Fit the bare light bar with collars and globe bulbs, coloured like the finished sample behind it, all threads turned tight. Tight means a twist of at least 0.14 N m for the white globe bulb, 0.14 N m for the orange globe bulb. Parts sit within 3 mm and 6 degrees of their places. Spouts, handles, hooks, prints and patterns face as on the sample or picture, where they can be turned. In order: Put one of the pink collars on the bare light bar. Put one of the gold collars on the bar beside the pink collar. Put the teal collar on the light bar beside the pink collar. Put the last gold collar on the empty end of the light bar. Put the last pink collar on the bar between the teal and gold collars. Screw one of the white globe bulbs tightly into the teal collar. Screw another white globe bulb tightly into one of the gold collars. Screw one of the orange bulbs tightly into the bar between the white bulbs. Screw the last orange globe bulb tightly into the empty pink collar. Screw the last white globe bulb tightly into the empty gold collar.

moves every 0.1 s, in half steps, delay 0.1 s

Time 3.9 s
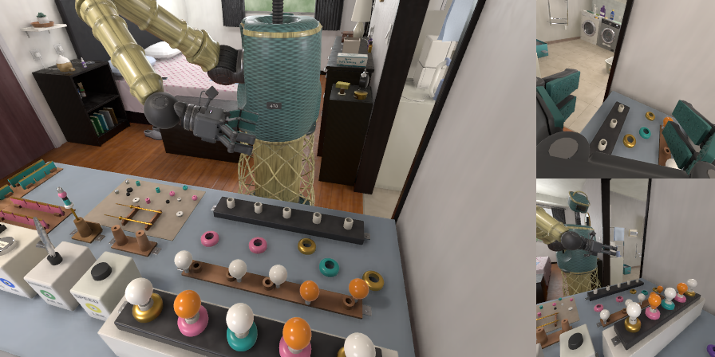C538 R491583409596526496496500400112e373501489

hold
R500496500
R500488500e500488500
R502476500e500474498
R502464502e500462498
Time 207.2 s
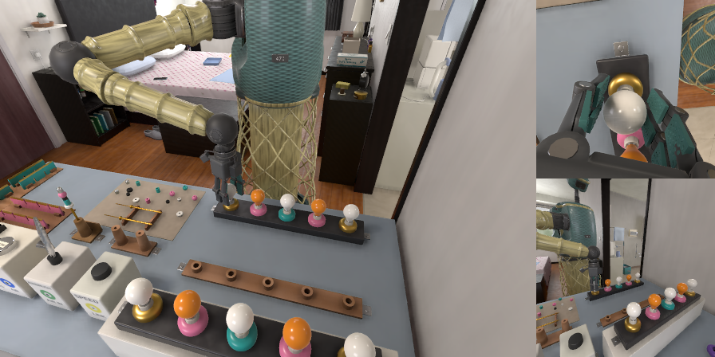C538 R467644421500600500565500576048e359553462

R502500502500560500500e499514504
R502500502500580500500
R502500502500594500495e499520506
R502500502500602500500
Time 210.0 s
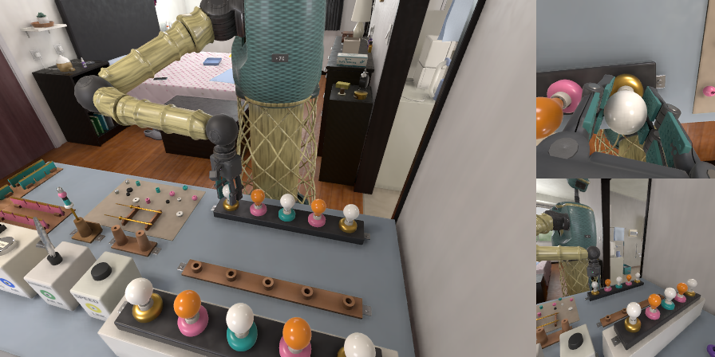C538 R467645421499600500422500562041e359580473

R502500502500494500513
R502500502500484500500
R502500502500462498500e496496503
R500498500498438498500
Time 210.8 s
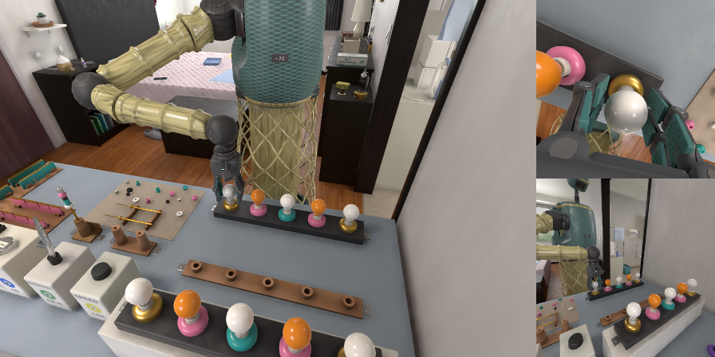C538 R467645422499600500400499495054e359575471

R500498502500398500500e499480492
R500498500500398500500
R500500500500400500500e499484494
R502498500500400500500
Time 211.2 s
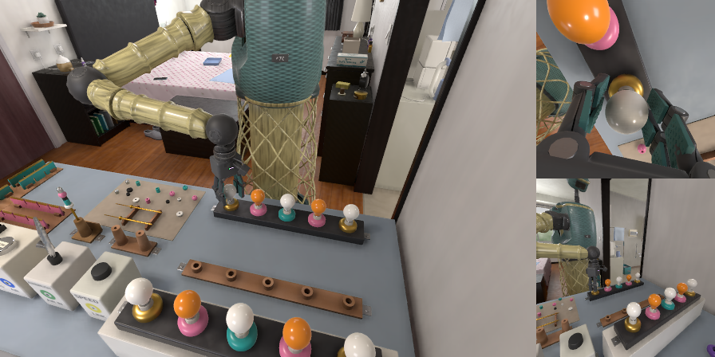C538 R467645422500600500425500434054e358572469

R502500502500400500500
R500498500498400500500e501478492
R500500500498398502500
R500500500500398502500e501484492
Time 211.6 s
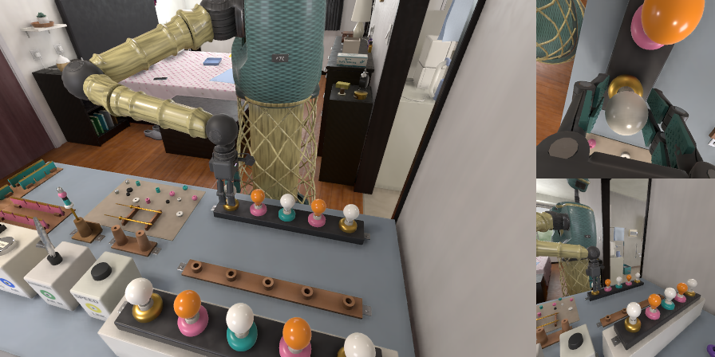C538 R467645422500600499490499400054e358567468

R502498500500400500500
R502500500500400500500e499482494
R500498500500400500500
R500498500500398500500e501482494
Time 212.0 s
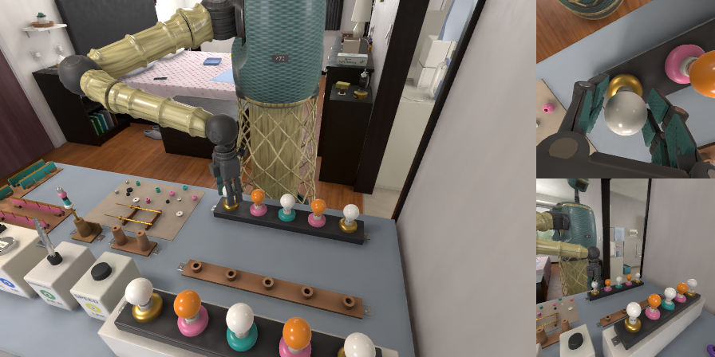C538 R467645422500600499562500421054e358563466

R500500500500398502500
R502500502500400502500e503486491
R502500502500400500500
R500498500500398500500
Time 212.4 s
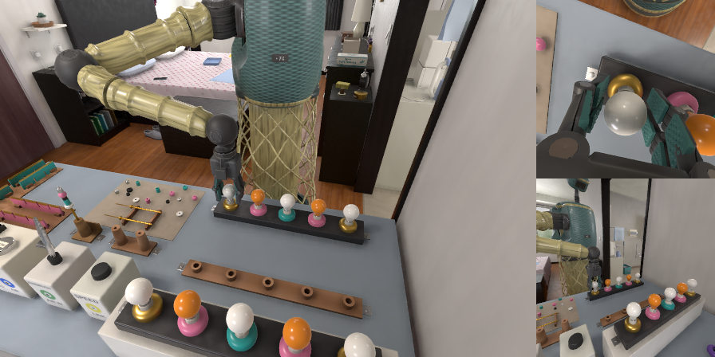C538 R467645422500600500600500495054e359558464

R500498500500398500500e505480491
R502500500500402500500
R500500500498418500500e503488495
R500498500498440500500
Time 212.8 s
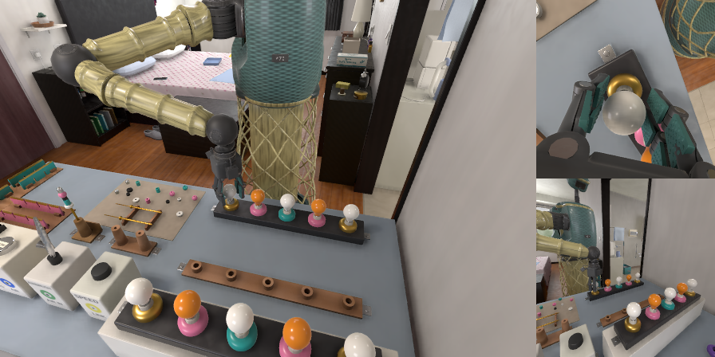C538 R467645422500600500582500558054e359554462

R500500502500466500500
hold
hold
hold
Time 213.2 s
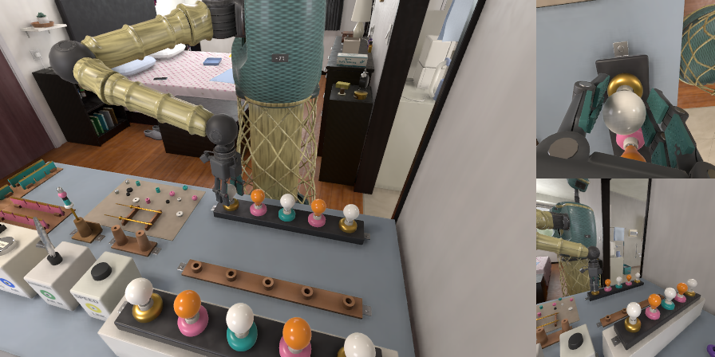C538 R467645422500600500562500579054e360553462

R500498500500506500483
R500498500500516500500
R502500500500538500500e502512502
R502500502500560500500
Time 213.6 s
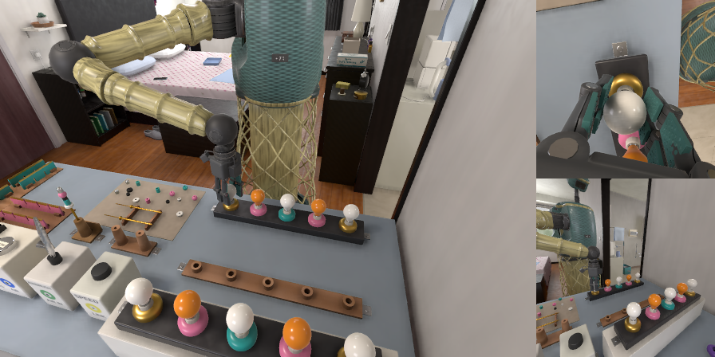C538 R467645421500600500566500575041e359553462

R502502502500582500500e499520506
R502502502502598500495
R502502502502604500500e495522509
R502502502500604500500
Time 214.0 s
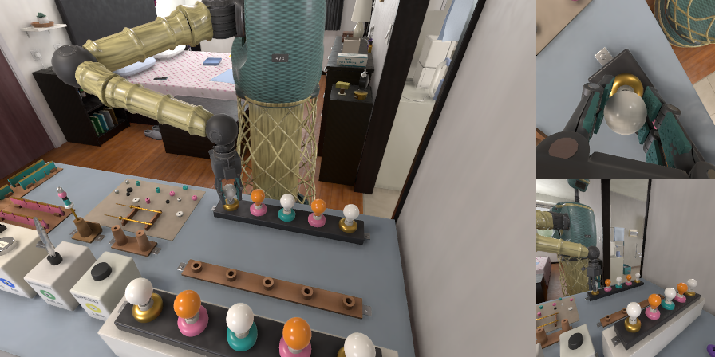C538 R467645421500600500598500517041e359557464

R502502502500604498500e499522508
R502502502500604498500e498524510
R502502502500604498500
R502502502500604498500e498524510
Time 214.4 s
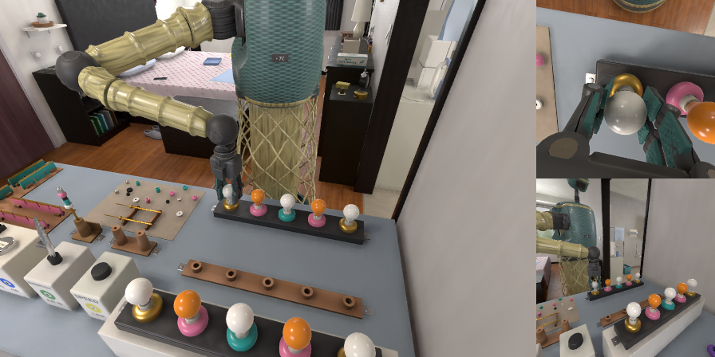C538 R467645421499600499582500443041e359562465

R502502502500604498500
R500502502500604498500e498526512
R500502502500604498500
R500502502500604498500e498524512
